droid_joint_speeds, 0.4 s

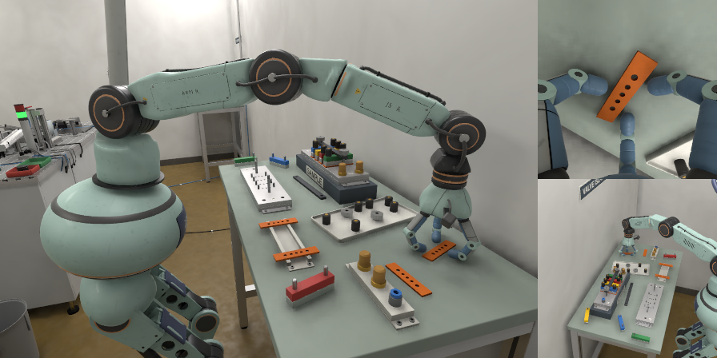R joints 29 67 39 5 67 -143, 582 -344 0, -1 1 -100, -37 93 1, 47, tips 0 -32 133, 27 16 133, -27 16 133. Torso joints 267. Base. Camera 116 -816 390, 21 91 -35, 97 -24 -4

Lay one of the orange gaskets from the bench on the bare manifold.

[0.00, 0.00, 0.00, 0.00, 0.00, 0.00, 0.83, 0.000, 0.023, -0.006, -0.024, -0.016, -0.005, 0.024, -0.016, -0.005, 0.000, 0.000, 0.000, 0.000]
